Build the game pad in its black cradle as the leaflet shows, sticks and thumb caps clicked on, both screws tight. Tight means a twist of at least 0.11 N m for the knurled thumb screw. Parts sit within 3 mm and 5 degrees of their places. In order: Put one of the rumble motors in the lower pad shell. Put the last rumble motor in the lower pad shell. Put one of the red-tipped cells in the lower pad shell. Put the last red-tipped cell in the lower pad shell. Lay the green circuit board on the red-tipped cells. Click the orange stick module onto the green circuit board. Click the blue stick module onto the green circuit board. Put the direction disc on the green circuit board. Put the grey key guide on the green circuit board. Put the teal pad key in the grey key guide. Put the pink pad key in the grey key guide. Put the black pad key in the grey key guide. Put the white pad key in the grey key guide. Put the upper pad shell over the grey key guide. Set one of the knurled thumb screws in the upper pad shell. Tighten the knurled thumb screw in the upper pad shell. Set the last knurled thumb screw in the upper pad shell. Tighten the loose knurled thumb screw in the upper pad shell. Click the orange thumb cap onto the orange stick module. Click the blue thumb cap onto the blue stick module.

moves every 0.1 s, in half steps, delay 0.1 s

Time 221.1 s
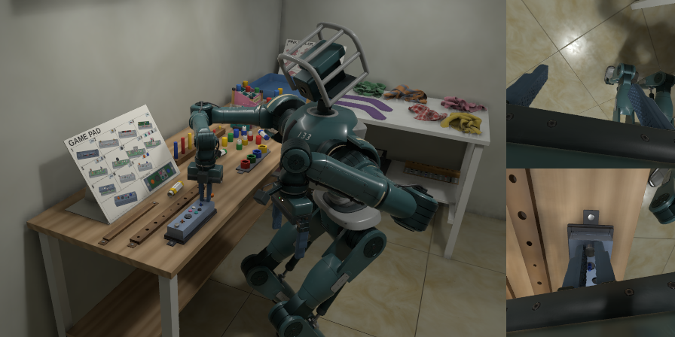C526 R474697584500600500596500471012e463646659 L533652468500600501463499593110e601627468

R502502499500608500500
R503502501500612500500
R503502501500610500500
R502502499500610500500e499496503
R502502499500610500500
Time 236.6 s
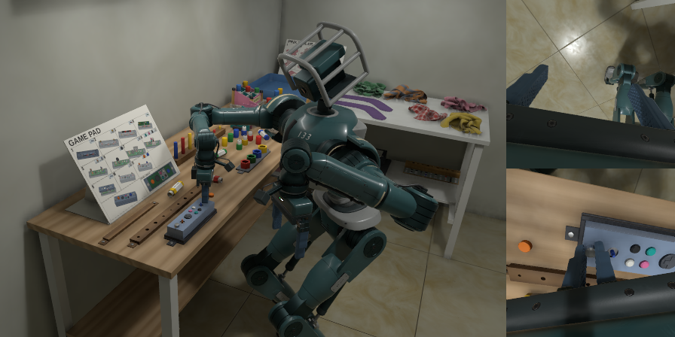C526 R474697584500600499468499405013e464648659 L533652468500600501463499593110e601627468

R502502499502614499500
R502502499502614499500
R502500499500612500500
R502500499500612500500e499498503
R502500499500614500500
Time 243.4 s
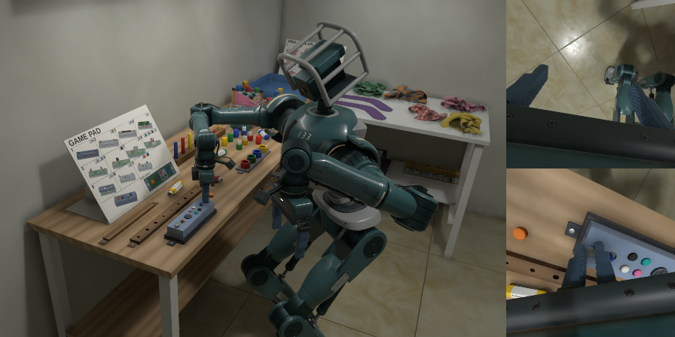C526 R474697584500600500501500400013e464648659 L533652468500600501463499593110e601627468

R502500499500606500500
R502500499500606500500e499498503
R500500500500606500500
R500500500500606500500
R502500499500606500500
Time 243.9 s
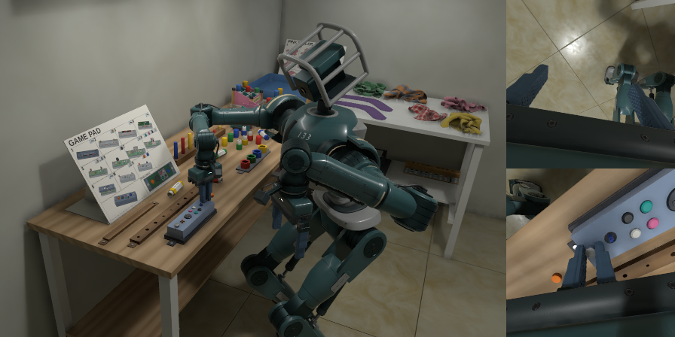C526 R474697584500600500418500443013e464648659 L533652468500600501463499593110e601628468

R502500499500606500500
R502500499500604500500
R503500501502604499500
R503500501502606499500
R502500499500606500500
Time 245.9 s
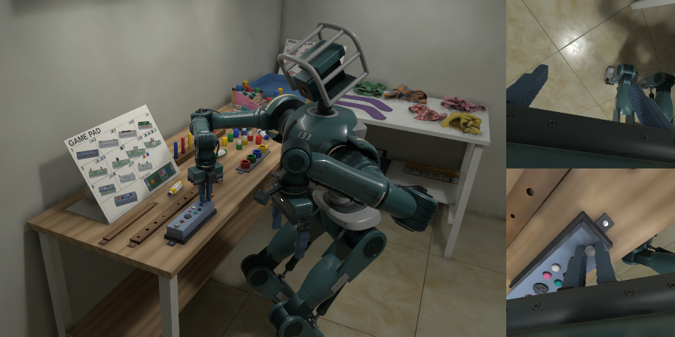C526 R474697584500600500582500557013e464653658 L533652468500600501463499593110e601628468

R501500502500518500500
hold
hold
R501500502502512499500
R501500502502522499500
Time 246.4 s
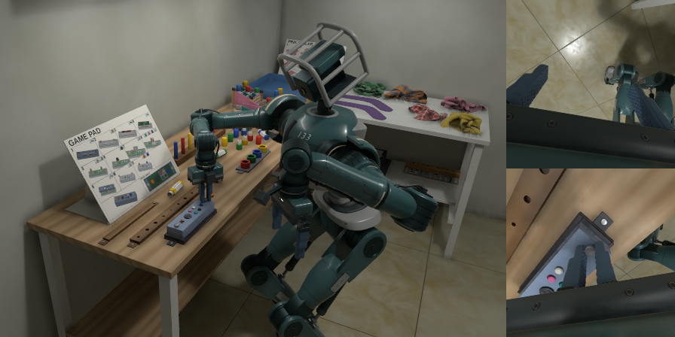C526 R474697584500600500588500548013e464653658 L533652468500600501463499593110e601628468

R501500502500518500500
hold
hold
R501500502502500499510
R501500502502500499506
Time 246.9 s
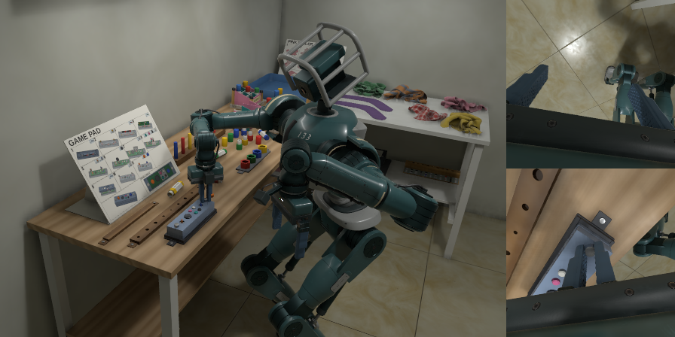C526 R474697584500600500591500541016e464653658 L533652468500600501463499593110e601628468

R500500500
hold
hold
hold
R500486500
R501474502500496500515
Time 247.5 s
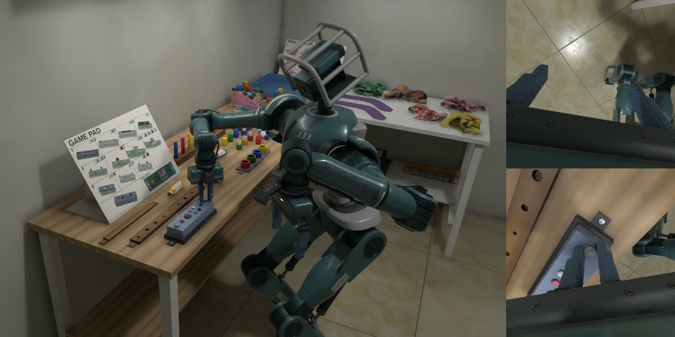C526 R474697584500600500591500541019e464653658 L533652468500600501463499593110e601628468

R503474520500470500500
R505482539499442498500
R506494552499428498500
R505506558500426500500
R505514558500426500500
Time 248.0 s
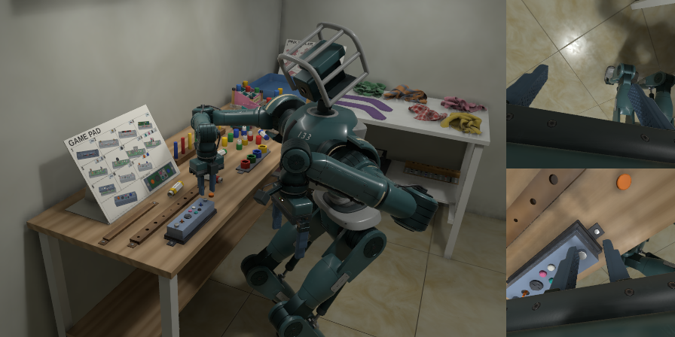C526 R475693594500600500561500579034e466651668 L533652468500600501463499593110e601628468

R506516560500424500500e521498565
R508520559500424500500e524498563
R506524555502424499500e525500560
R504532549501424497500
R504538540499428498500
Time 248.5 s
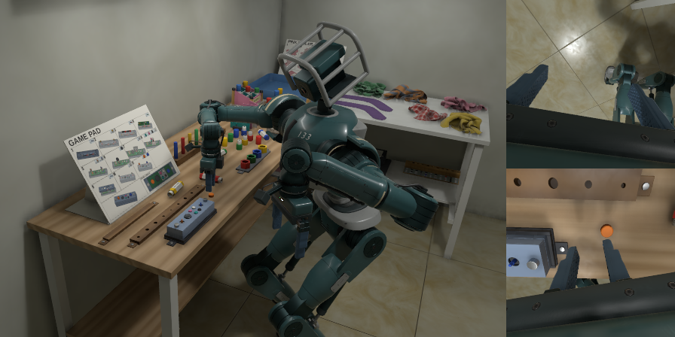C526 R476698608500600500502500600034e472651684 L533652468500600501463499593110e601628468

R504534526500442500500
R502526511500462500500
R501514502500480500500
R500506500
hold
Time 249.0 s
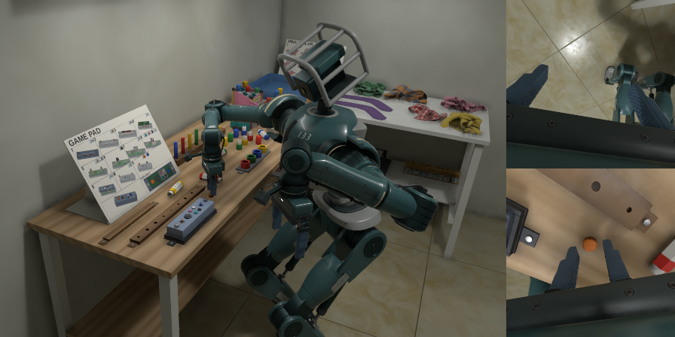C526 R476705613500600500464500593034e475653688 L533652468500600501463499593110e601627468

hold
R499508498
R498514497
R498516497
R499514498
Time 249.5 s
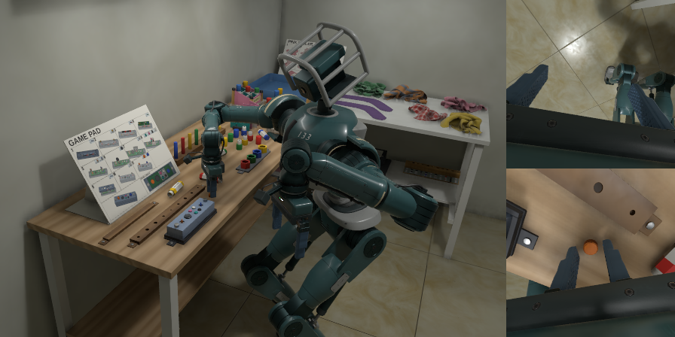C526 R476707612500600500464500593034e475654688 L533652468500600501463499593110e601627468

R500510500
hold
hold
R500500500500500500466
hold
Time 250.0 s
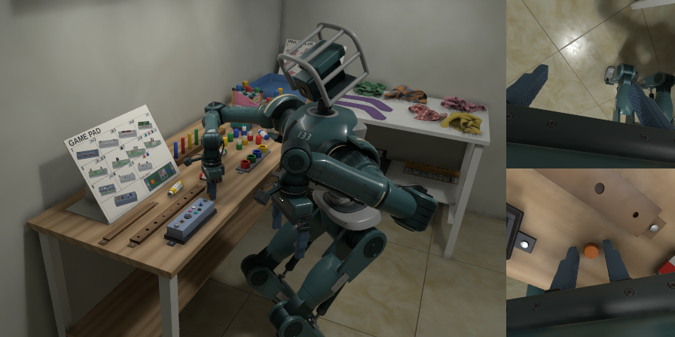C526 R476708612500600500464500593026e475655688 L533652468500600501463499593110e601627468

hold
hold
hold
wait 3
R499486498500494500500
R498470497500486500500
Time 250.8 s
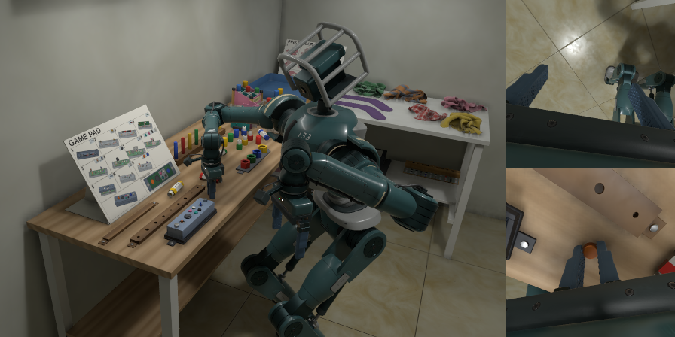C526 R476708612500600500464500593018e475655688 L533652468500600501463499593110e601627468

R496450486500480500500
R491436475500476500500
R485438457500474500500
R483446442500474500500
R477458425500474500500e466478418
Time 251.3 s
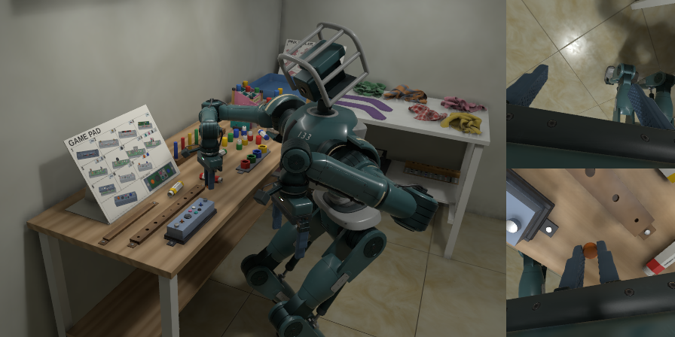C526 R474694605500600500446500584018e469649678 L533652468500600501463499593110e601627468

R473468414500474500500e468478407
R470478406500474500500
R471486403498474501500
R470492401498474501500
R469494399498476501500
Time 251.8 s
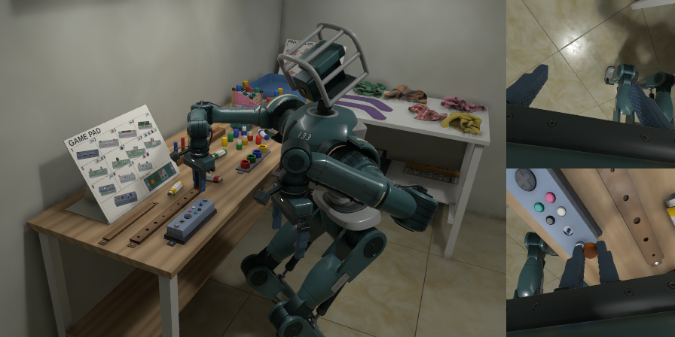C526 R467687581501600500427500568018e463645652 L533652468500600500463499593110e601628468

R469496399498476501500
R468498402498474501500
R471500410498474501500
R476504426499476503500
R483512454499480503500
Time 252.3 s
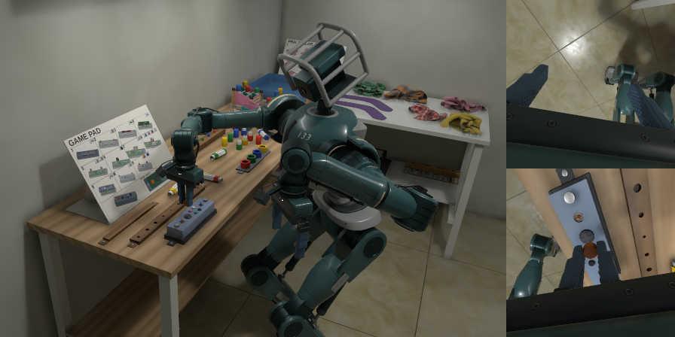C526 R460686555501600501413501549018e465643628 L533652468500600500463499593110e601628468

R491516477498488501500
R496512493497494499500
hold
hold
hold
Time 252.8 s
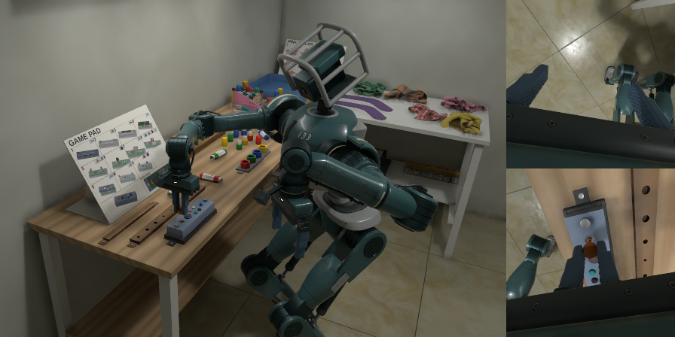C526 R458689550500600500409500541018e466644625 L533652468500600501463499593110e601628468

R500510500
R503520501
R503526501
R503524501
R503520501
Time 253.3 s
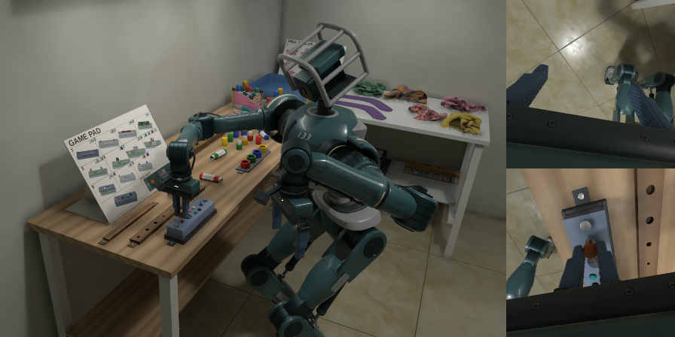C526 R459693551500600500409500541018e466646626 L533652468500600501463499593110e601628468

R501516502
R500512500
R500508500
R500504500
hold
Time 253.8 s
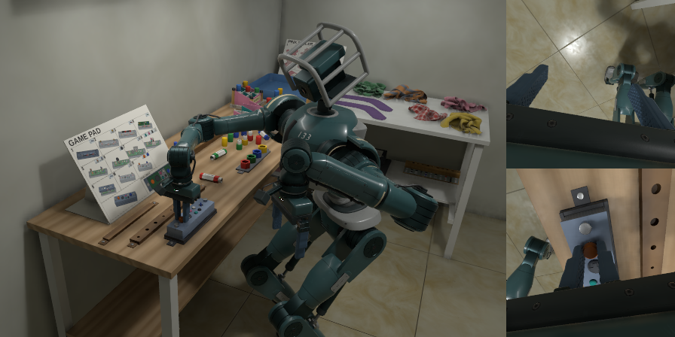C526 R459696551500600500409500541018e466647626 L533652468500600501463499593110e601628468

hold
R500508500
R500512500
R500516500
R500522500
R500524500
R500528500
R500528500502500499500
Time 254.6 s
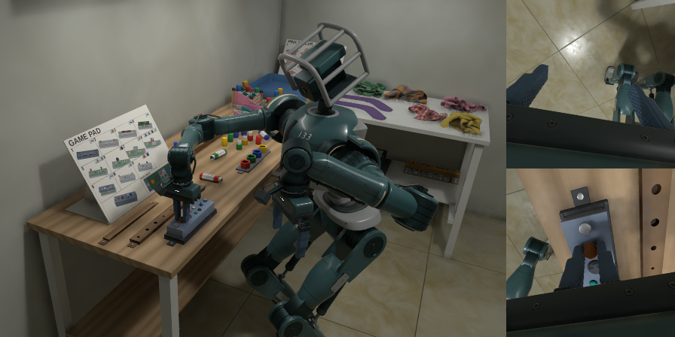C526 R459696551500600499409500541018e466647626 L533651468499600500463499593110e601628468

hold
hold
R500522500
R500516500
R500510500
R500502500
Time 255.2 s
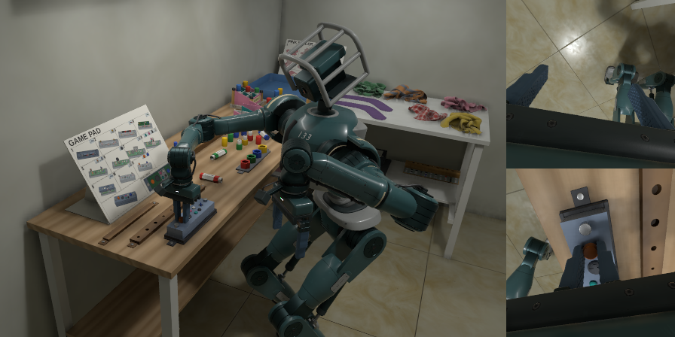C526 R459696551500600500409500541018e466647626 L533652468500600501463499593110e601628468

R500496500
R500492500
R500492500
R500494500
hold
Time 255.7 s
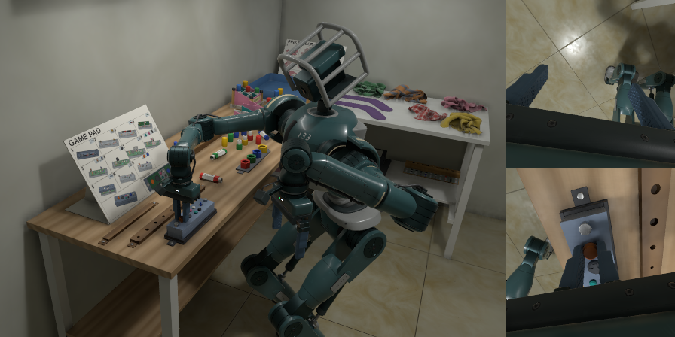C526 R459695551500600500409500541018e466647626 L533651468500600501463499593110e601628468

hold
R500502500
R500506500500500500510
R500504500500500500507
hold
hold
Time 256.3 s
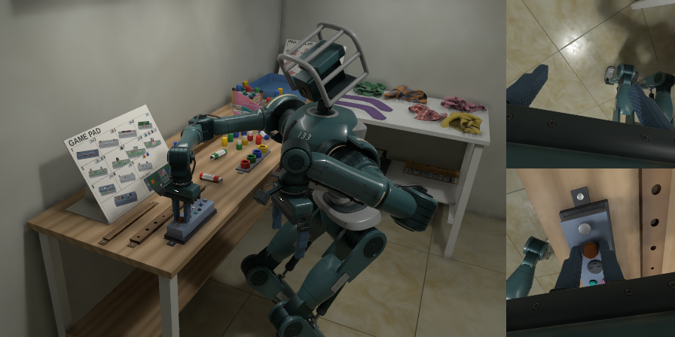C526 R459696551500600500409500541025e466647626 L533651468500600501463499593110e601628468

R500500500
R500486500
R501468506500502500509
R502460529500510500500
R501462558500518500500
R501476586500522500500
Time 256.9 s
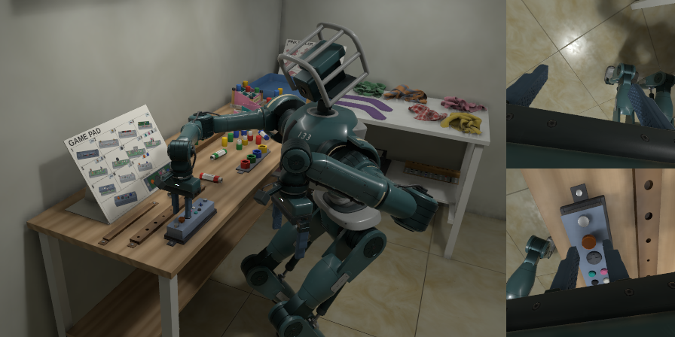C526 R459689555500600500411500546034e464644632 L533652468500600501463499593110e601628468

R503490604502522499500
R504502613502522499500
R502506614502522499500
R502506614502524499500
R502506614502524499500
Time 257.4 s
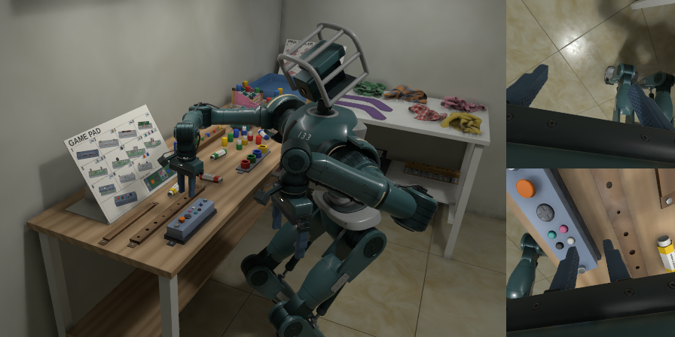C526 R459688586500600500424500565034e464646661 L533652468500600501463499593110e601628468

R504506613500522500500
R504506613499522498500
R504504613501522497500
R503506611502522499500
R503506611502522499500
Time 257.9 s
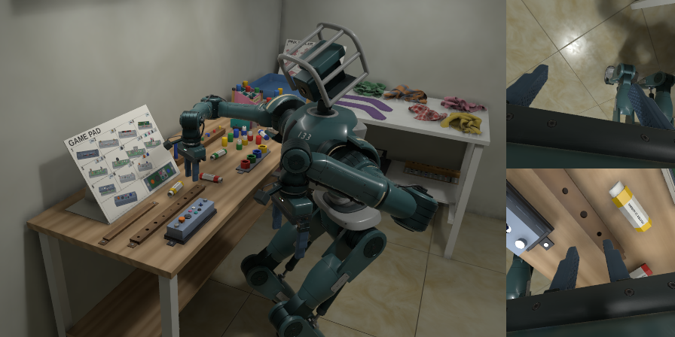C526 R459689617500600500439500580034e475646690 L533652468500600501463499593110e601628468

R503504611502522499500
R503504611500522500500
R501504612500522500500
R501506612500524500500
R503506611502524499500
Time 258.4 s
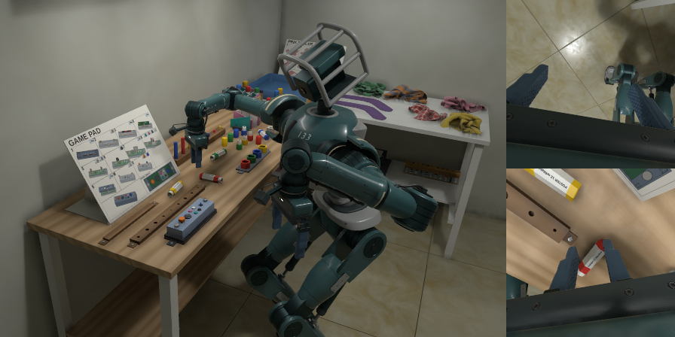C526 R459690644500600500456500590034e497643713 L533652468500600501463499593110e601628468

R502504609502522499500
R500504610500522500500
R501504612500522500500
R503504611500522500500e576484524
R502504609500522500500e570490518
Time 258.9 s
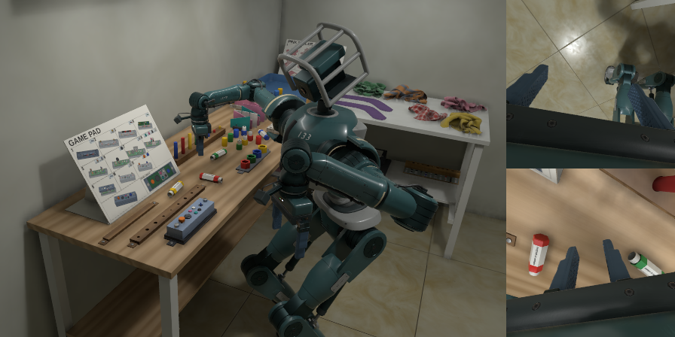C526 R459691678500600500477500597034e520637724 L533652468500600501463499593110e601628468

R500504610500524500500e562492513
R501506612500524500500
R501506612500522500500
R503504611502522499500
R501504612503522501500
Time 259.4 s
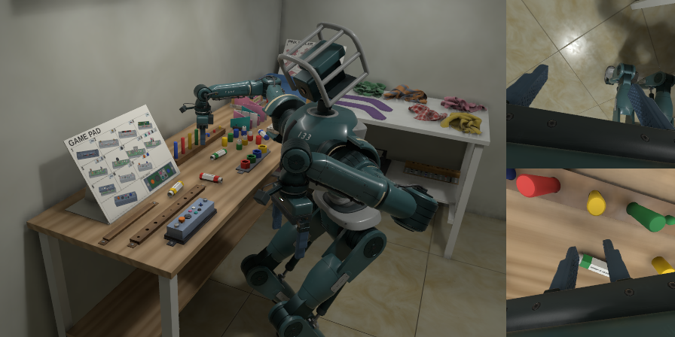C526 R459693708500600499499501600034e533635726 L533652468500600501463499593110e601628468

R501504612501522502500e517500501
R500504610500522500500e507502500
R500504610500522500500e496504500
R501506612503522501500e488504500
R501510612503522501500e478504499
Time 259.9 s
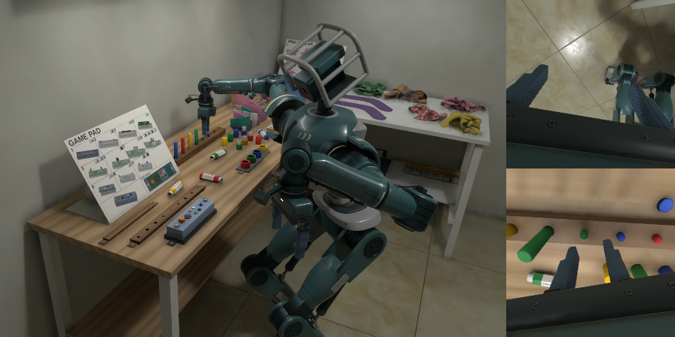C526 R459694736500600499517501598034e534635726 L533651468500600501463499593110e601627468

R500516608501522502500e473508498
R498530593501524502500
R498544569502522499500
R498542539502516499500
R497532514500512500500
